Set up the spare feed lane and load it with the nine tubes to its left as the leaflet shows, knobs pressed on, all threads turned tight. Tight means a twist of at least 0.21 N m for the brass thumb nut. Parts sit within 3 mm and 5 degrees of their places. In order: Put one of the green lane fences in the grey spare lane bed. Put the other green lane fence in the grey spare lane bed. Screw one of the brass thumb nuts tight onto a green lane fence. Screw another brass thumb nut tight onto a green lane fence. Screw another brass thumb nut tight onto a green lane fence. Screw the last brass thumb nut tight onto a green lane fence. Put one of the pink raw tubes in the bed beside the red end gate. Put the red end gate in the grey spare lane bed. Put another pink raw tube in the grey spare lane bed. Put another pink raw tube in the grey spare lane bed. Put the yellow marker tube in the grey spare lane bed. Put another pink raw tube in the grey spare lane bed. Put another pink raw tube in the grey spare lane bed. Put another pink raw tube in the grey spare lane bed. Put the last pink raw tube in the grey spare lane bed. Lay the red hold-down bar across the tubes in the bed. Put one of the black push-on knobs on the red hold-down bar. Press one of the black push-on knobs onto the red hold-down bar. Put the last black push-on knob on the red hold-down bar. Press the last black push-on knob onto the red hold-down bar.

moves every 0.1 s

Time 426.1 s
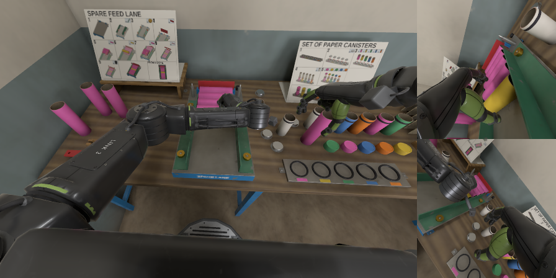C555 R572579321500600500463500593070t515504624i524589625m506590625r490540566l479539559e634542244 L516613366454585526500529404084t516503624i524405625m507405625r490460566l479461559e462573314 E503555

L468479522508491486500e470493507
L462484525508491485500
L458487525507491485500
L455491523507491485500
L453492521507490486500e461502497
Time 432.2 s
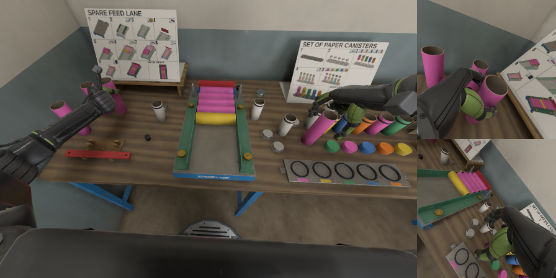C555 R582579317500600500463500593070t515504624i524589625m506590625r490540566l479539559e636548235 L390608396508554584599503489047t516487625i523426626m506424626r490460559l479461554e386579281 E503555

R535499483 L525454484490514506500i500508498m500509497r500499498l500499498e484473492
R525499488 L530459482489515505500
R513499495 L533462482489516504500
R504500499 L535465482489516503500i499508499r499499499l500499499
L537467481489516503500
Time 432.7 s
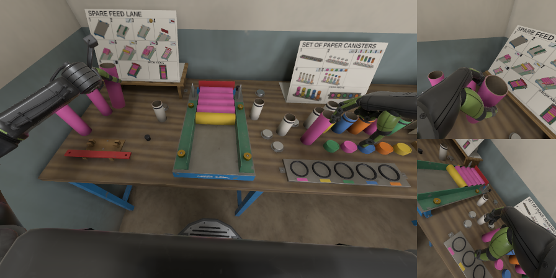C554 R593579313500600500463500593070t515504624i524589625m506590625r490540566l479539559e635555227 L406587387523570567592507461047t516487625i524426625m507424625r490459557l479459552e380567279 E503555

L540469481489516504500
L544471481489516504500r500498499e506486514
L546473483489516505500e510486519
L548476484489515506500e515489524
L550479485489515506500e520490528
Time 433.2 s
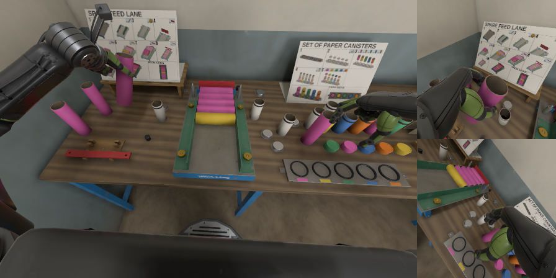C554 R593579313500600500463500593070t515504624i524589625m506590625r490540566l479539559e635554227 L430573376532584543576504435047t516487625i524426625m507424625r490457556l478459551e384560287 E503555

L552482487490515507500e525489531
L552485489491514508500e529488532
L553489489491514510500e534487533
L555492490492514511500e538488532
L555496491492513511500e541486530
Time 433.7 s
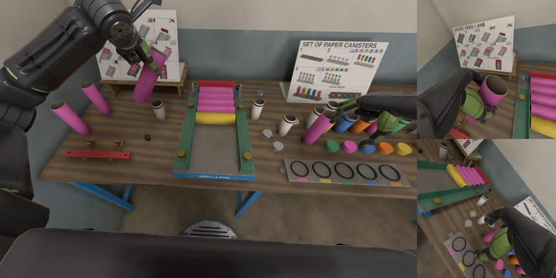C555 R593579313500600500463500593070t515504624i524589625m506590625r490540566l479539559e635554227 L456567370526594521557502418047t516487625i524426625m507424625r490457556l478459551e400553304 E503555

L555499491493513511500
L554504491494513513500
L553507491495512513500e545482519
L551512491496511514500e545480515
L548516491497511515500e545480511
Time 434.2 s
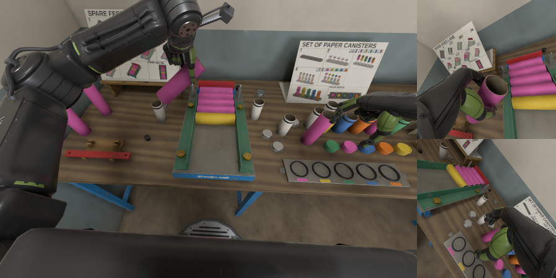C555 R593579313500600500463500593070t515504624i524589625m506590625r490540566l479539559e635555226 L488571364503600504534503406047t516487625i524426625m507424625r490457556l478459551e424545315 E503555

L544522490498511515500e545485508
L540526489499510515500e546487505
L535531487500510516500e545494503
L530534485501509517500
L525539484502509517500
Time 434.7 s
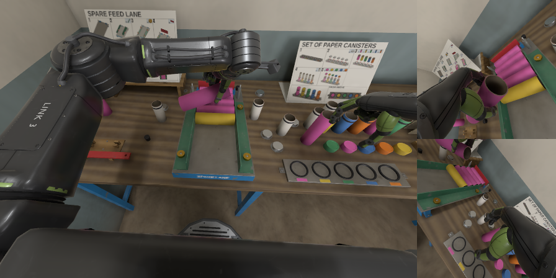C555 R592579313500600500463500593070t515504624i524589625m506590625r490540566l479539559e634554227 L509587358472596504514508401047t516487625i524426625m507424625r490457556l478459551e448541318 E503555

L521543484503508516500
Re500500501 L517546483504508516500e535538496
L514546483504508516500e529549494
L508540486503505511500e521548492
L503530490502503506500e512538492
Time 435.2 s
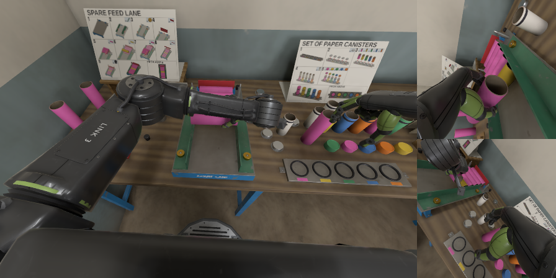C555 R592578313500600500463500593070t515504624i524589625m506590625r490540566l479539559e634554227 L517610351448584515497516401047t516487625i524426625m507424625r490457556l478459551e464560316 E503555

L500515495e506521495
L499505498501501501500e503507498
L499499499501500500500
hold
hold
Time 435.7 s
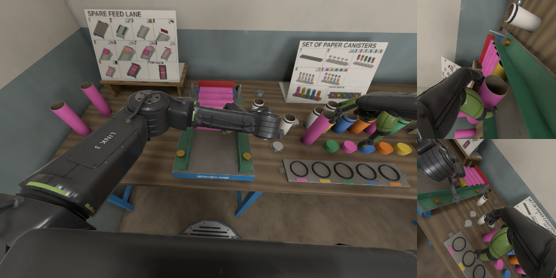C555 R592579313500600500463500593070t515504624i524589625m506590625r490540566l479539559e634554227 L517615350446582517495517402047t516487625i524426625m507424625r490457556l478459551e466566315 E503555

hold
R498498499 L497498499
R497498499
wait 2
L499499499
hold
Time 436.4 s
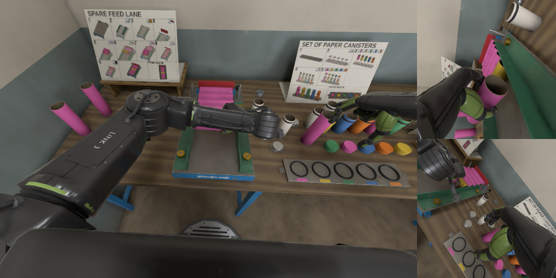C555 R592579313500600500463500593070t515504624i524589625m506590625r490540566l479539559e634554227 L517615350446582517495517402047t516487625i524426625m507424625r490457556l478459551e465566315 E503555

L499499499501500500500
L499499498504500500500
L500499498507500499500e501511497
L500498498509500498500e500517496
L500499498509500498500
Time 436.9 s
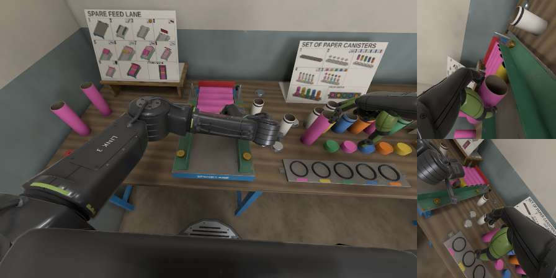C555 R592579313500600500463500593070t515504624i524589625m506590625r490540566l479539559e634554227 L517615350447581525496527404047t516487625i524426625m507424625r490457556l478459551e465570314 E503555

L500499499508501499500e501510497
L500500499505501500500
L499502498502500500500
L499504498t502482497m499509498e501508497
L499505499e501509497
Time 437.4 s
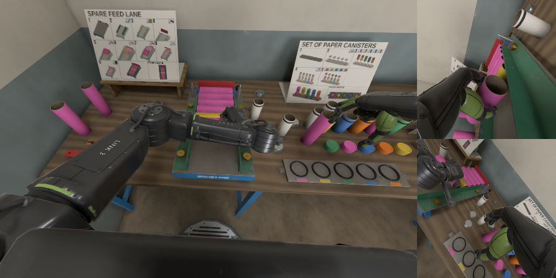C555 R592579313500600500463500593070t515504624i524589625m506590625r490540566l479539559e634554227 L517616350448580531495533406047t516487625i524426625m506424625r490457556l478459551e465574313 E503555

L498505499e501508497
L498504498e501508497
L499504498
L499505499
L499504499
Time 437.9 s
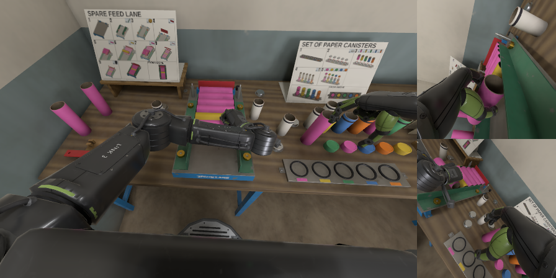C555 R592579313500600500463500593070t515504624i524589625m506590625r490540566l479539559e634554227 L517619350448580531496533406046t517486624i524426625m506424625r490457556l478459551e464577312 E503555

L499504498t499482498e501507497
L499505498e501509496
L499505499e501508496
L499504499e502506497
L499504499e502506497
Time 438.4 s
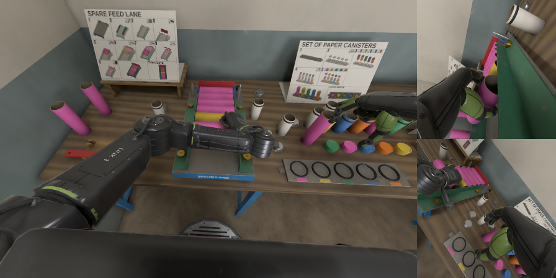C555 R592579313500600500463500593070t515504624i524589625m506590625r490540566l479539559e634554227 L517622350448580531496533406047t516486625i524426625m506424625r490457556l478459551e464581310 E503555

L499505498e502506497
L499504498e501506497
L499504498e502506497
L499505499e502507496
L499505499
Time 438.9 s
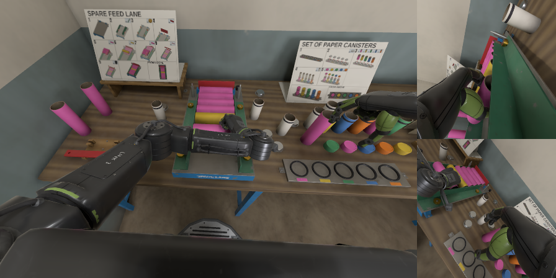C555 R592579313500600500463500593070t515504624i524589625m506590625r490540566l479539559e634554227 L517625350448580531496533406047t516486625i524426625m506424625r490457556l478459551e464585309 E503555

L499504498
L499504498
Le501506497
L499499499e501500500
hold
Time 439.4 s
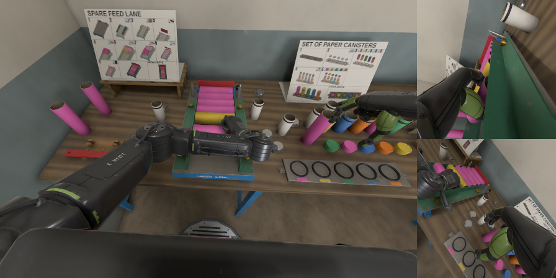C554 R592579313500600500463500593070t515504624i524589625m506590625r490540566l479539559e634554227 L517626349448580530496533406047t515486625i524426625m506424626r490457556l478459551e464586308 E503555

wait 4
Lt501485498i499507499m500509498
Lt500494499i500503499m500504499
Lt500501500i500499500m500499500
Lt500503500i500497500m500497500
Lt500504500i500495500m500495500
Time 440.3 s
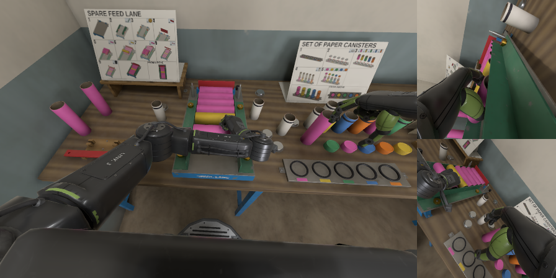C555 R592578313500600500463500593070t515504624i524589625m506590625r490540566l479539559e634554227 L517626349448580531496533406051t515488624i524423625m506421626r490457556l478459551e464586308 E503555

Lt500513500i500484500m500486500r500502503l500500502
Lt501520499i500481500m500483500r500503504l500501503
Lt501521498i500487499m500488499r500502506l501502506
Lt503519497m500496499
Lt505516497l500500503
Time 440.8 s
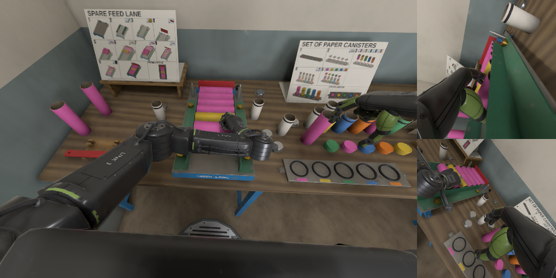C554 R592579313500600500463500593070t515504624i524589625m506590625r490540566l479539559e634554227 L517626350448580531496533406082t511501624i524405625m506404625r490460562l479461557e465585308 E503555

Lr500500502l500500502
Lt508511498r500500502l500500502
L498501498i500500501r500500502
L498491499t509510499r500500502
L499477501501500499500t510508499
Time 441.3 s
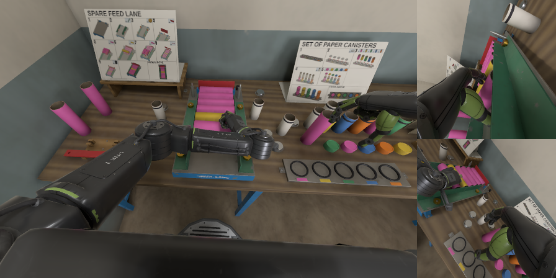C555 R592579313500600500463500593070t515504624i524589625m506590625r490540566l479539559e634554227 L517623350448580530495533406094t518513623i524404626m506405625r490460565l478461559e464585309 E503555

L502462507499500496500t503498500
L506452513495501493500t497490502e499471512
L508450518492502489500t495490501e496460515
L508452521490502486500e493453515
L506455521489501484500e491461511
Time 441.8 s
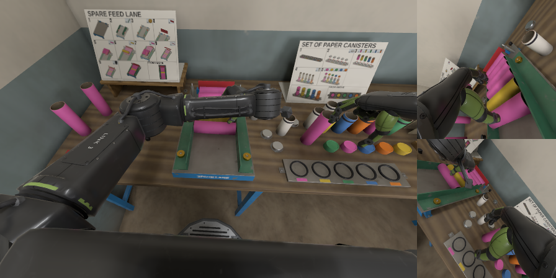C555 R592579313500600500463500593070t515504624i524589625m506590625r490540566l479539559e634554227 L521602357462590522497523403083t515503624i524405626m506405625r490460566l478461559e462568315 E503555

L505456519489501483500e492473507
L502458518490501483500
L499458517491501483500
L495460515491501483500
L492462514491500483500
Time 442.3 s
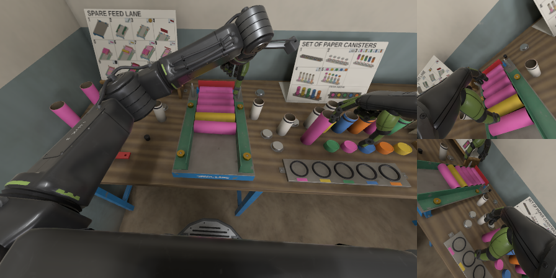C555 R592578313500600500463500593070t515504624i524589625m506590625r490540566l479539559e634554227 L524579366492600504499504400083t515502624i524405626m506405625r490460566l478461559e456557318 E503555

L488463512492498483500
L483464510493497483500
L477467506494496482500
L472470503495495482500
L466474500495494482500
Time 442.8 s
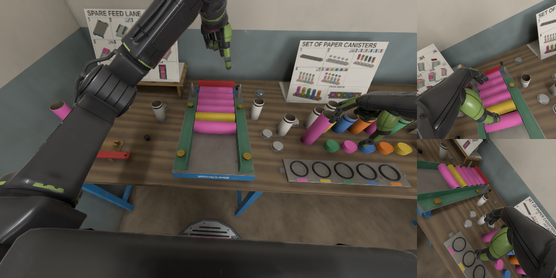C555 R592578313500600500463500593070t515504624i524589625m506590625r490540566l479539559e634554227 L514559371529595491505489401083t515502624i524405626m506405625r490460566l478461559e446554319 E503555

L460477497496493483500e465507498
L453480493497492484500e460511495
L449483489498490484500e456515491
L446487487499489485500e457518488
L445490485499489486500
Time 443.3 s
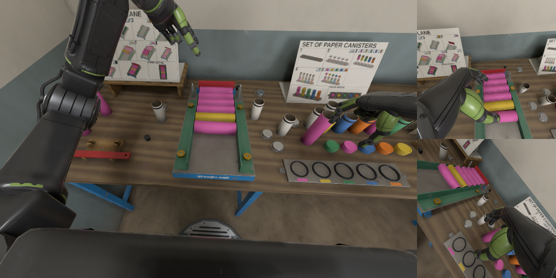C555 R592579313500600500463500593070t515504624i524589625m506590625r490540566l479539559e635554226 L491550367555583494516483403083t515502624i524405626m506405625r490460566l478461559e424562315 E503555

L445493484500489488500
L445495484500489489500
L445498484501489490500
L445500484501489492500
L445502483501489493500
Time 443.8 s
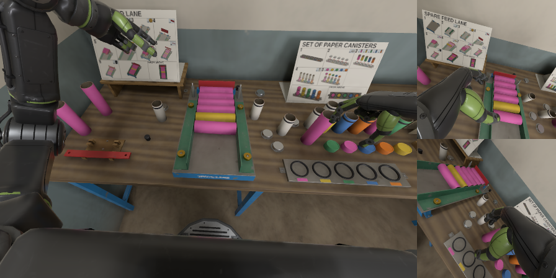C555 R592579313500600500463500593070t515504624i524589625m506590625r490540566l479539559e635554227 L459548359571569511534479408083t515502624i524405626m506405625r490460566l478461559e402572302 E503555

L445503483501488493500
L446504484502488494500
L447505484502488495500
L447507484502487496500
L447509485503487497500
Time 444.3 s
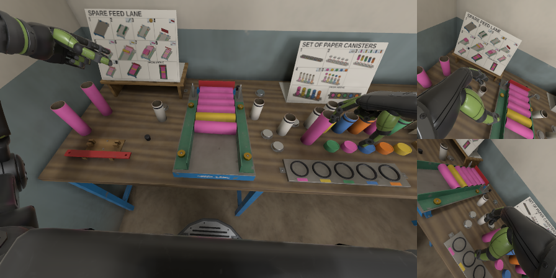C554 R593578313500600500463500593070t515504624i524589625m506590625r490540566l479539559e635554227 L430551351573560531553478418083t515502624i524405626m506405625r490460566l478461559e385579281 E503555

L448510486503487498500
L449511487503486499500e493518466
L449513489504485501500e500522471
L450516491504484502500
L451519493503484504500
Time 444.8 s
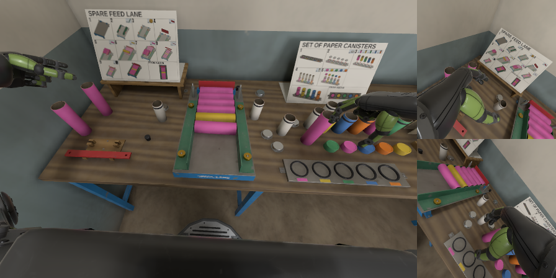C554 R593579313500600500463500593070t515504624i524589625m506590625r490540566l479539559e635554227 L401559346561557555574484435083t515502624i524405626m506405625r490460566l478461559e382590262 E503555

L452521494503483505500
L454525497504482506500
L456528500504482506500
L458531503504482506500
L460534506504482506500
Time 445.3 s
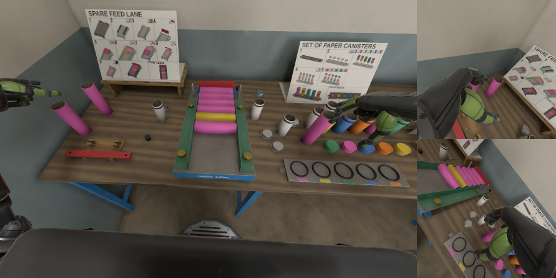C554 R593579313500600500463500593070t515504624i524589625m506590625r490540566l479539559e635554227 L376574347533558575592496462083t515502624i524405626m506405625r490460566l478461559e388602252 E503555

L463538509504483506500
L466540511503485505500
L468542513503486503500
L470544514504487501500e520517502
L473545515504490500500
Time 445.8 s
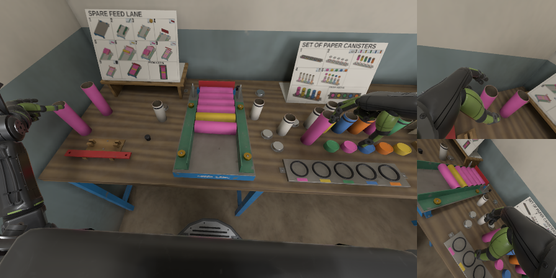C554 R593579313500600500463500593070t515504624i524589625m506590625r490540566l479539559e635554227 L356596353509554584599503487083t515502624i524405626m506405625r490460566l478461559e398612249 E503555

L475545516504492498500
L480538515503493497500
L486530512502496497500
L494517508502498498500
L499506503
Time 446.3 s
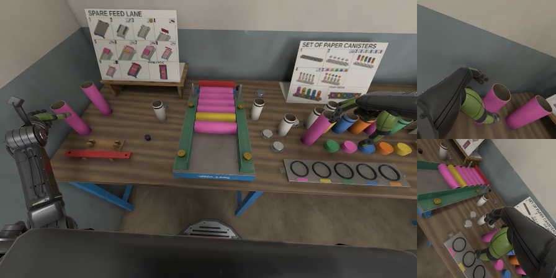C554 R593579313500600500463500593070t515504624i524589625m506590625r490540566l479539559e635554227 L347611359504550587600500495083t515502624i524405626m506405625r490460566l478461559e404616253 E503555

hold
hold
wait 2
L501499500
L501499500
hold
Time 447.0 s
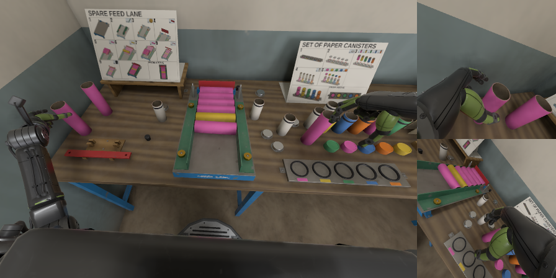C554 R593579313500600500463500593070t515504624i524589625m506590625r490540566l479539559e635554227 L348612359504550587600500495083t515502624i524405626m506405625r490460566l478461559e405616254 E503555

hold
B497500500
B486499500
B472497500
B461495500
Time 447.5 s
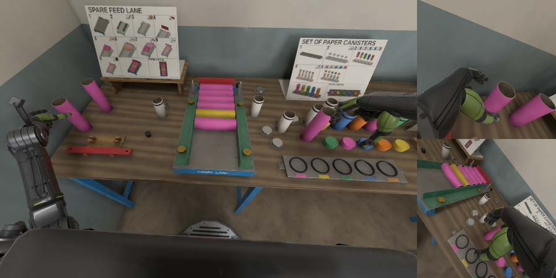C555 R593579312500600499463501593070t515504624i524589625m506590625r490540566l479539559e635554226 L348612358504550586600499495083t515502624i524405626m506405625r490460566l478461559e405616253 E503555

B459495500
B466497500
B482498500
hold
hold
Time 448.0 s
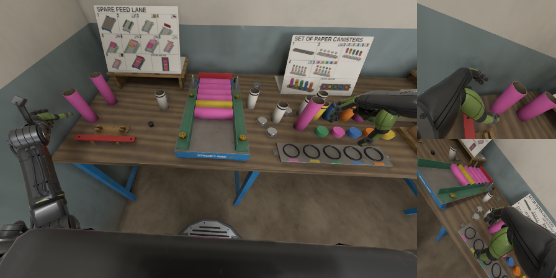C554 R593578315500600501463499593070t515504624i524589625m506590625r490540566l479539559e635554231 L348611361504549587600500495083t515502624i524405626m506405625r490460566l478461559e405616258 E503555

L500503506499500500500
hold
hold
hold
hold
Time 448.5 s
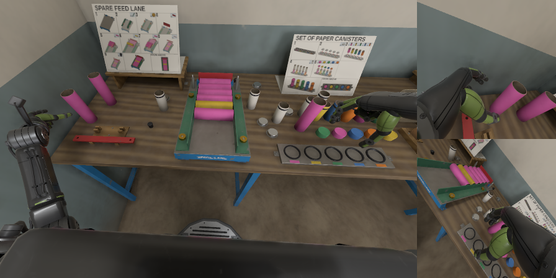C554 R593578313500600500463500593070t515504624i524589625m506590625r490540566l479539559e635554227 L348611359504550587600500495083t515502624i524405626m506405625r490460566l478461559e405616254 E503555

L500500502
hold
hold
L500496504501500500500
L499491510502500500500
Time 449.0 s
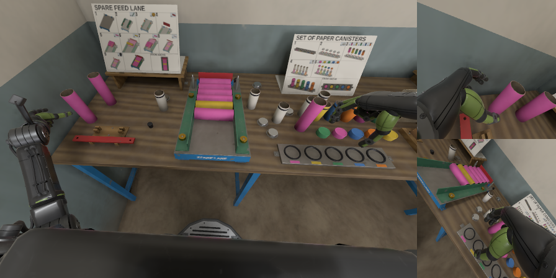C554 R593579313500600500463500593070t515504624i524589625m506590625r490540566l479539559e635554227 L348611361504549587600500495083t515502624i524405626m506405625r490460566l478461559e405616255 E503555

L497491519
L495494526
L496499525
L499504518
L500504510
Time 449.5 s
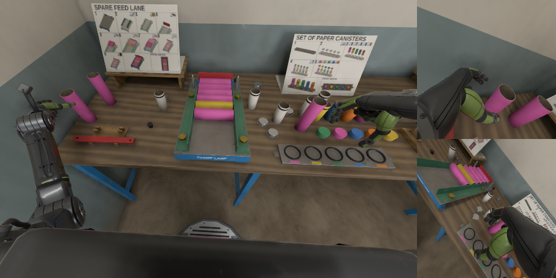C555 R593579313500600500463500593070t515504624i524589625m506590625r490540566l479539559e635554227 L346610372505549587600500495083t515502624i524405626m506405625r490460566l478461559e404612265 E503555

hold
hold
hold
hold
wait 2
L500499498
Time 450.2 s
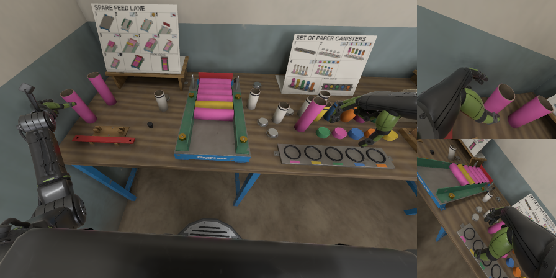C554 R593579313500600500463500593070t515504624i524589625m506590625r490540566l479539559e635554227 L346610373504549587600500495083t515502624i524405626m506405625r490460566l478461559e405612266 E503555

hold
hold
hold
L500506508t500493500i500504499m500505500
L499513518
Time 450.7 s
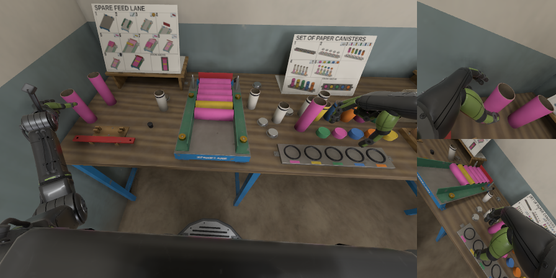C554 R593579313500600500463500593070t515504624i524589625m506590625r490540566l479539559e635554227 L346612376505549587600500495076t515498624i524407625m506407625r490460566l478461559e405612268 E503555

L500515522499499500500t500493500i500504500m500505500
L501513522t500494500i500506500m500505500
L501511520500500500500t500494500i500507500m500505500
L501509517t500494500m500505500
L501505509t500495500i500506500m500505500
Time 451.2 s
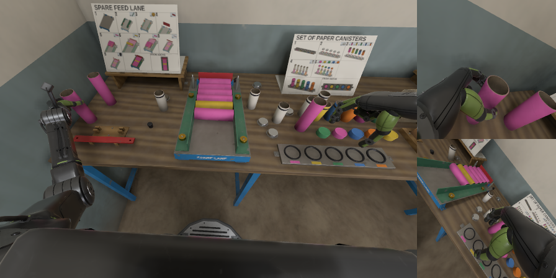C555 R593579313500600500463500593070t515504624i524589625m506590625r490540566l479539559e635554227 L347619387505549587600499495059t515489624i524416625m506415625r490460566l478461559e408608278 E503555

Lt500496500i500506500m500505500
Lt500496500i500506500m500505500
Lt500496500i500505500m500505500
Lt500501500i500500501m500505500
Lt500497500i500501500m500501500
